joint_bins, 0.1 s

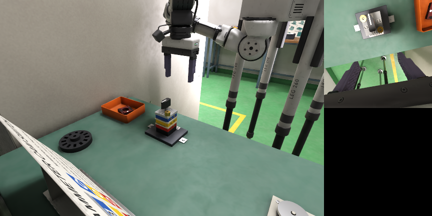R joints 62 105 -71 122 -67 98 -139, 616 17 198, 0 0 -100, 39 -92 0, 80. Torso joints 627. Base. Camera 945 510 390, -41 -78 -47, -88 48 -1

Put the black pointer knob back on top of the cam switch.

done
